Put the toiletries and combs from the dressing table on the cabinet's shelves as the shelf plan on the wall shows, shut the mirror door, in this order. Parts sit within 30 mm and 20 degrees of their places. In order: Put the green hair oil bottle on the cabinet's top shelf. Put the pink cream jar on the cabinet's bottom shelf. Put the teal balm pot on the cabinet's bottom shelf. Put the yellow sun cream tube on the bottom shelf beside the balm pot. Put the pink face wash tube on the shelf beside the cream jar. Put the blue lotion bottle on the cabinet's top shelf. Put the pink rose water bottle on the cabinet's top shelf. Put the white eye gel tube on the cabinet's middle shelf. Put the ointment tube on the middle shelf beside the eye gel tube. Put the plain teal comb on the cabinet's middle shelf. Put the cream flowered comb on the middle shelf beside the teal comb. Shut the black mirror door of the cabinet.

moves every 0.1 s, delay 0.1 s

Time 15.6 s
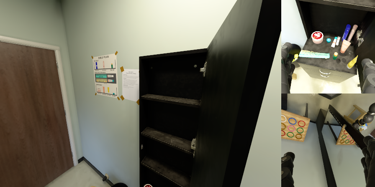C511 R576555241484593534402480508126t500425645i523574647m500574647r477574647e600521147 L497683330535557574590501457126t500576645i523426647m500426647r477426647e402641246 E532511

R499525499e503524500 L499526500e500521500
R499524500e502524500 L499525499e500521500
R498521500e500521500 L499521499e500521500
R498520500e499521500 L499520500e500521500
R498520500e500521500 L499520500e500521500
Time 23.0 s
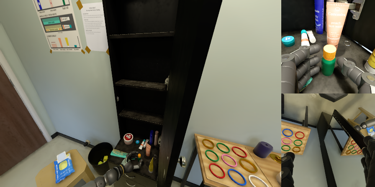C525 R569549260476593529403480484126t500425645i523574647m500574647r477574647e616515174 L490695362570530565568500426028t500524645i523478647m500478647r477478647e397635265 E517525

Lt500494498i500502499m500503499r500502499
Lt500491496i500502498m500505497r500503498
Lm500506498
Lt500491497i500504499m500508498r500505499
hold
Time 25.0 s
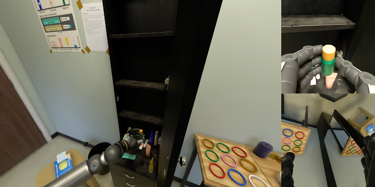C525 R569549260476593529403480484126t500425645i523574647m500574647r477574647e616515174 L494631365556531577581500441021t500520645i523483646m500481647r477483646e387626272 E517525

L506445503500490500500
L507445503500490500500
L507445504500490500500
L507445504500491500500
L506445503500492500500
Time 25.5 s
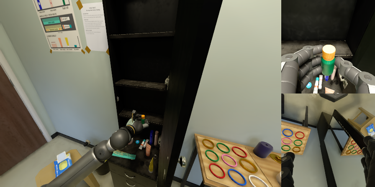C525 R569549260477593529403480484126t500425645i523574647m500574647r477574647e616515174 L498601368540531586591500457021t500520645i523483646m500481647r477483646e404631287 E517525

L505445503500493500500e562499531
L505444503500494500500e559489534
L506445503500494500500e553479535
L505445504e548472534
L505445504500497500500e544469531
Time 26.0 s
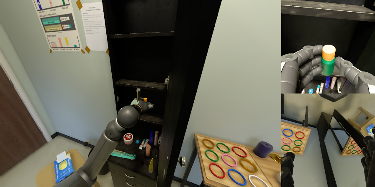C525 R569549260477593529403480484126t500425645i523574647m500574647r477574647e615515174 L501572370529531591595500470021t500520645i523483646m500481647r477483646e436628303 E517525

L505445503e544466527
L505445503501500500500
L504446503501502500500
L504445503500502500500
L504444504500504500500
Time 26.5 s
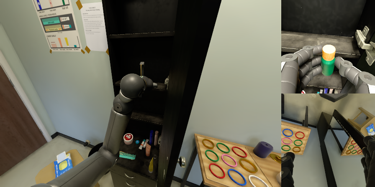C525 R569549260476593529403480484126t500425645i523574647m500574647r477574647e615515174 L504542372528531591596500471021t500520645i523483646m500481647r477483646e459609317 E517525

L504444504501505500500
L504445503501506500500
L503445503501507500500
L503445504501507499500
L504446504501508499500
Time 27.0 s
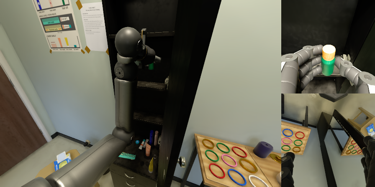C525 R569549260476593529403480484126t500425645i523574647m500574647r477574647e615515174 L508513375537531588592501461021t500520645i523483646m500481647r477483646e477583322 E517525

L504445504500508500500
L504444504500508500500
L504445504501508500500
L505446507501509499500
L508448512501508499500
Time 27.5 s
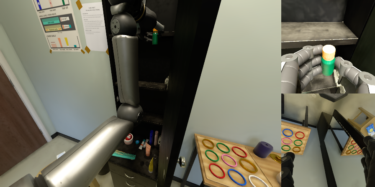C525 R569549260476593529403480484126t500425645i523574647m500574647r477574647e615515174 L511483378550531581585500447021t500520645i523483646m500481647r477483646e485554321 E517525

L512453518501507500500
L516469526501507500500
L519485533501506499500
L518501535501504499500
L515510530501503499500
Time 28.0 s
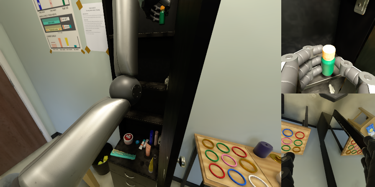C525 R569549260476593529403480484126t500425645i523574647m500574647r477574647e615515174 L520463389562531572576500435021t500520645i523483646m500481647r477483646e482529315 E517525

L509515521
L504515511
L500509504
hold
hold
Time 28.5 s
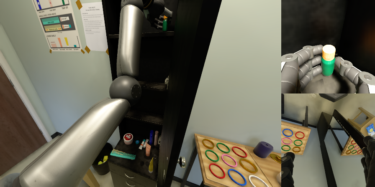C525 R569549260476593529403480484126t500425645i523574647m500574647r477574647e615515174 L525470399564531571574500433021t500520645i523483646m500481647r477483646e482531316 E517525

hold
hold
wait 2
L497499499
hold
hold
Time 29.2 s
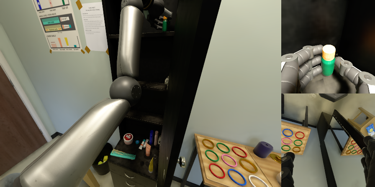C525 R569549260476593529403480484126t500425645i523574647m500574647r477574647e615515174 L525470399564530571574500433021t500520645i523483646m500481647r477483646e482531316 E517525

hold
L497499498
L497500497
L497500496
L497500495
L497501496
L498502498
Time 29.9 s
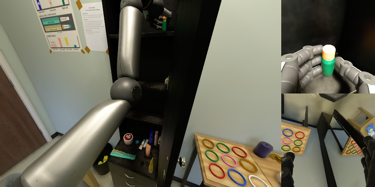C525 R569549260476593529403480484126t500425645i523574647m500574647r477574647e615515174 L525470398564530571574500433021t500520645i523483646m500481647r477483646e483532316 E517525

L498503499
L498504499
L498505499m500508497
L499505498
L498499499
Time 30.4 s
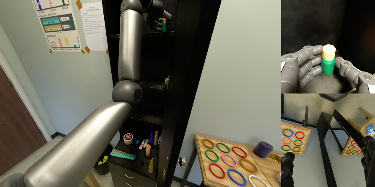C525 R569549260476593529403480484126t500425645i523574647m500574647r477574647e615515174 L524472398564530571574500433021t500520645i523483646m500481647r477483646e484535317 E517525

hold
hold
hold
hold
hold
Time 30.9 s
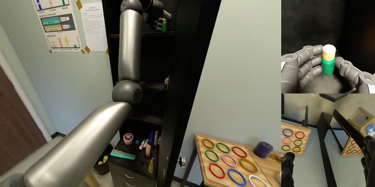C525 R569549260476593529403480484126t500425645i523574647m500574647r477574647e615515174 L524472398564530571574500433021t500520645i523484646m500481646r477483646e484535317 E517525

L499499499t500494498i500502499m500506498r500502499
Lt500498500i500501500m500502500r500501500
Lt500501500i500499500m500499500r500499500
hold
Lt500501500i500499500m500499500r500499500
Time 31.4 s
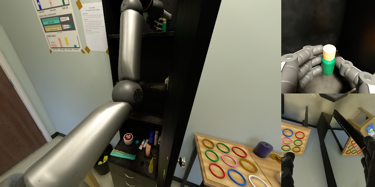C525 R569549260476593529403480484126t500425645i523574647m500574647r477574647e615515174 L525472398564530571574500433024t500522645i523483646m500480647r477482647e484534317 E517525

Li500498500m500499500r500499500
Lt500503500i500496500m500497500r500496500
Lt500508499i500492500m500493500r500492500
Lt500507500i500492501
Lt500505500m500496500
hold
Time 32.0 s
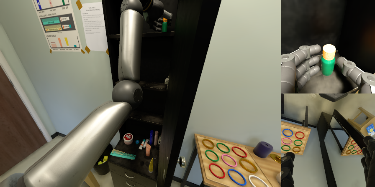C525 R569549260476593529403480484126t500425645i523574647m500574647r477574647e615515174 L525472398564530571574500433035t500527645i523476646m500474647r477475647e484534316 E517525

hold
Li500499500r500499500
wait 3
L496498497
L490492490
L483486482
L478482475500499500500
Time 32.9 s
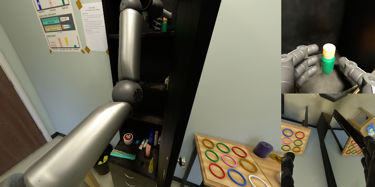C525 R569549260476593529403480484126t500425645i523574647m500574647r477574647e615515174 L523470396564530571574500433038t500529645i523473647m500473647r477473647e484534316 E517525

L476481472500498500500
L478485474500498500500
L482490479501497500500
L490495489
L496498497
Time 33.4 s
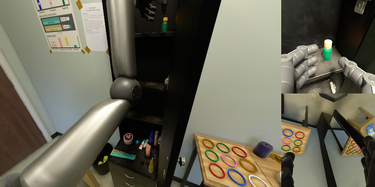C525 R569549260476593529403480484126t500425645i523574647m500574647r477574647e615515174 L513463384561530573577501436038t500529645i523473647m500473647r477473647e483532316 E517525

hold
hold
L490508493500499499500t500502500i500498500m500498500r500498500
L483519488501497499500t500505500i500495500m500495500r500495500
L480534490502494499500t500509500i500491500m500491500r500492500
